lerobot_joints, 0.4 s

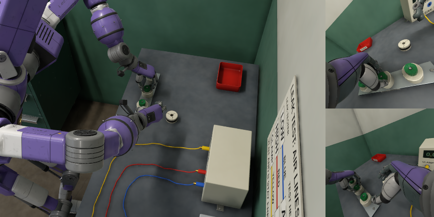R joints 129 15 -133 102 153 17 15, 481 146 933, -25 73 -64, 95 32 0, 57, tips 15 10 124, 24 82 125, 6 83 125, -10 40 66. L joints -25 119 12 123 -154 41 -76, 456 327 857, 0 2 -100, -99 -15 0, 19, tips 23 -28 124, 23 -65 126, 5 -59 124, -10 -43 56. Torso joints 423. Base. Camera 590 -684 1937, -4 64 -77, 100 7 0
{"right_j1.pos": 129.1, "right_j2.pos": 14.9, "right_j3.pos": -132.8, "right_j4.pos": 102.4, "right_j5.pos": 153.2, "right_j6.pos": 16.7, "right_j7.pos": 15.3, "right_grip.pos": 60, "right_thumb_x.pos": 15.2, "right_thumb_y.pos": 10.3, "right_thumb_z.pos": 124.5, "right_index_x.pos": 23.8, "right_index_y.pos": 82.5, "right_index_z.pos": 125.4, "right_middle_x.pos": 6.3, "right_middle_y.pos": 82.8, "right_middle_z.pos": 125.3, "right_ring_x.pos": -9.9, "right_ring_y.pos": 40.5, "right_ring_z.pos": 65.7, "left_j1.pos": -25.3, "left_j2.pos": 119.0, "left_j3.pos": 12.4, "left_j4.pos": 122.6, "left_j5.pos": -154.1, "left_j6.pos": 40.6, "left_j7.pos": -76.2, "left_grip.pos": 20, "left_thumb_x.pos": 23.2, "left_thumb_y.pos": -27.9, "left_thumb_z.pos": 124.3, "left_index_x.pos": 22.9, "left_index_y.pos": -65.3, "left_index_z.pos": 125.5, "left_middle_x.pos": 4.9, "left_middle_y.pos": -59.3, "left_middle_z.pos": 123.6, "left_ring_x.pos": -10.0, "left_ring_y.pos": -42.8, "left_ring_z.pos": 55.8, "t1.pos": 422.9, "forward.pos": 0.0, "left.pos": 0.0, "turn_left.pos": 0.0}

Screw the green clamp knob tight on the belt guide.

{"right_j1.pos": 129.1, "right_j2.pos": 15.1, "right_j3.pos": -132.7, "right_j4.pos": 102.3, "right_j5.pos": 153.1, "right_j6.pos": 16.5, "right_j7.pos": 15.3, "right_grip.pos": 60, "right_thumb_x.pos": 15.3, "right_thumb_y.pos": 9.7, "right_thumb_z.pos": 124.5, "right_index_x.pos": 23.8, "right_index_y.pos": 82.6, "right_index_z.pos": 125.4, "right_middle_x.pos": 6.3, "right_middle_y.pos": 83.0, "right_middle_z.pos": 125.3, "right_ring_x.pos": -9.9, "right_ring_y.pos": 40.9, "right_ring_z.pos": 65.4, "left_j1.pos": -24.0, "left_j2.pos": 116.5, "left_j3.pos": 12.0, "left_j4.pos": 121.2, "left_j5.pos": -153.6, "left_j6.pos": 33.6, "left_j7.pos": -85.4, "left_grip.pos": 4, "left_thumb_x.pos": 14.2, "left_thumb_y.pos": -62.1, "left_thumb_z.pos": 109.3, "left_index_x.pos": 21.0, "left_index_y.pos": -44.4, "left_index_z.pos": 118.6, "left_middle_x.pos": 6.1, "left_middle_y.pos": -51.1, "left_middle_z.pos": 119.8, "left_ring_x.pos": -9.9, "left_ring_y.pos": -42.4, "left_ring_z.pos": 56.1, "t1.pos": 422.7, "forward.pos": -0.1, "left.pos": -0.1, "turn_left.pos": 0.0}
